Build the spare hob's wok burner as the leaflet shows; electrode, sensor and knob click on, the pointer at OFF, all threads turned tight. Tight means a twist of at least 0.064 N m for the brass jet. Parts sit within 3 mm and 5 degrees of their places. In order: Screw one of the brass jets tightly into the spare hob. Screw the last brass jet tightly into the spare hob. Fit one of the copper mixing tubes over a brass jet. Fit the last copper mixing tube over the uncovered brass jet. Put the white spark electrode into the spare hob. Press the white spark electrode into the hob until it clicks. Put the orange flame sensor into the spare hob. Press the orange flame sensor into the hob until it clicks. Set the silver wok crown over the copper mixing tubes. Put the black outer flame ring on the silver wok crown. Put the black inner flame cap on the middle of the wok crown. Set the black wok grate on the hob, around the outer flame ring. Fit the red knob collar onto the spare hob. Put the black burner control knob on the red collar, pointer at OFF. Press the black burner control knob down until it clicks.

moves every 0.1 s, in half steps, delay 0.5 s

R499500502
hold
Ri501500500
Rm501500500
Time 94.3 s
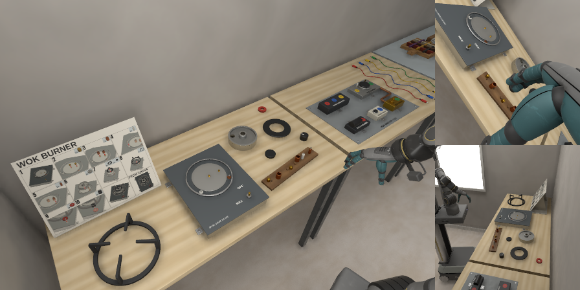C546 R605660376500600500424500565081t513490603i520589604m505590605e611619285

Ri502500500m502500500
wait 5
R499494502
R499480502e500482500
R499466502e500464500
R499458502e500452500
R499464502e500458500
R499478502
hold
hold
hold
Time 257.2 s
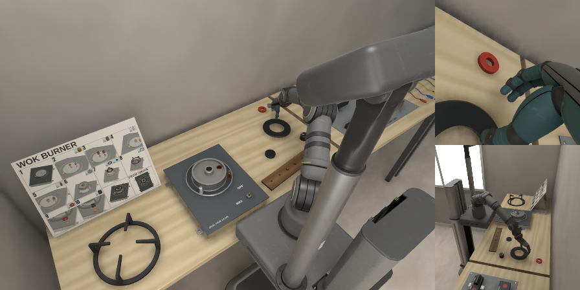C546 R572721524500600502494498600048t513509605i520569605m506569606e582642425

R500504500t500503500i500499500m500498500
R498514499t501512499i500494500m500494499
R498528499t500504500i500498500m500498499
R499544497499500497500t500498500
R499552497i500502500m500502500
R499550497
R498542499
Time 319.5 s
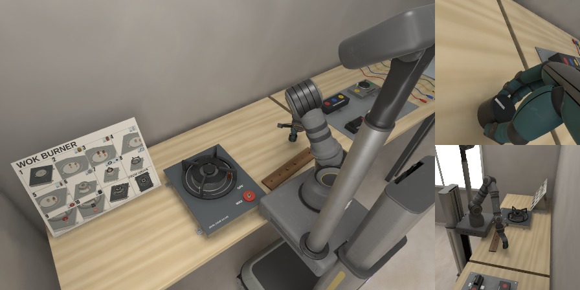C546 R585724484500600500535500594031t513516604i520560605m505559605e561618409

R419484382497518501500e544484448
R430482376497518501500e550484459
R444482370498518499500e553484467
R458480365498520499500e554486475
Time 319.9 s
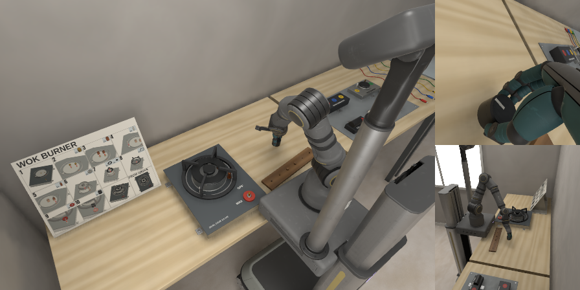C546 R564720472500600500547500588031t513516604i520560605m505559605e560616395

R470480362498522499500e553486485
R475478360498524499500
R471478365498526499500
R459478370498526499500
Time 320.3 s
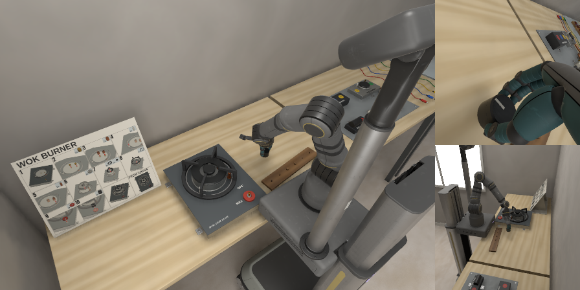C546 R549718453500600500557500582031t513516604i520560605m505559605e567614384

R446482384498526499500
R439486400497522501500
R445492425497518501500
R458496449497512501500
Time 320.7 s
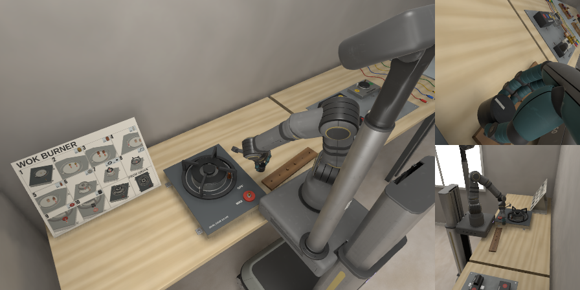C546 R543714429500600500567500575031t513516604i520560605m505559605e575612381

R475500473
hold
hold
hold
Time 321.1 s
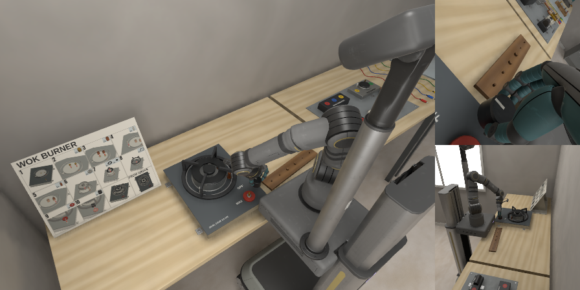C546 R535711408500600500577499564031t513516604i520560605m505559605e574614374

hold
hold
hold
R502498505
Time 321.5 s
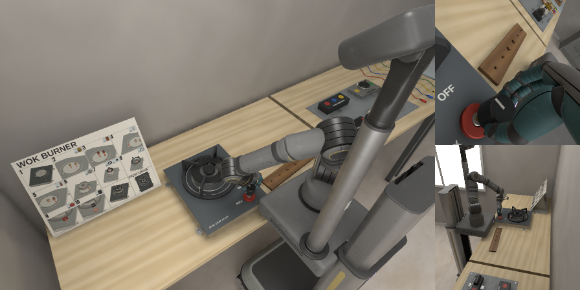C546 R530711401500600500580500560031t513516605i520560605m505559605e571617369

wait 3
R501500503
R501502503500498500500
R499508502500496500500
R501512503498496499500e494502504
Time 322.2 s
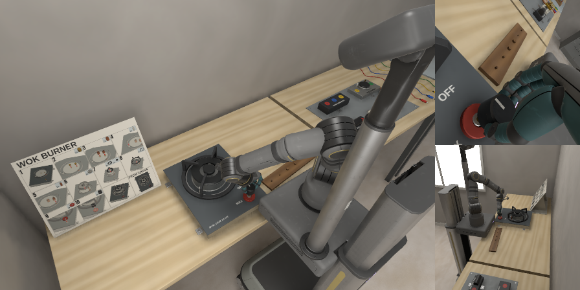C546 R530711402500600499580500560031t513516605i520560605m505559605e571617369

R500518504498496499500e489502504
R500524504e486504502
R501526503
R501524503
R501518503
R501512503499500502500e492502503
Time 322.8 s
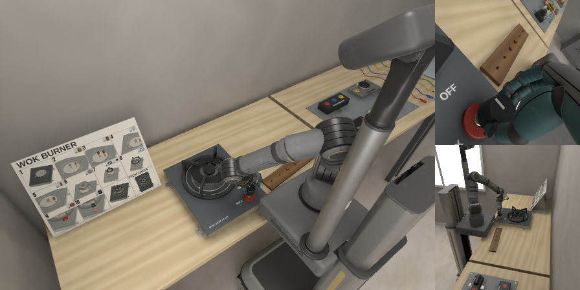C546 R529712402500600499579500561031t513516605i520560605m505559605e571617369

Re497498507
hold
hold
hold
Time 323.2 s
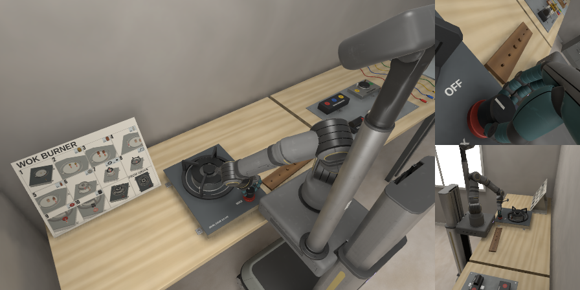C546 R529716402501600499579500562031t513516605i520560605m505559605e568618369

Rt500513497i499494499m501494498
Rt500504500i500498500m500498500
Rt500499500i500501500m500501500
R499500502t500499500i500501500m499501500
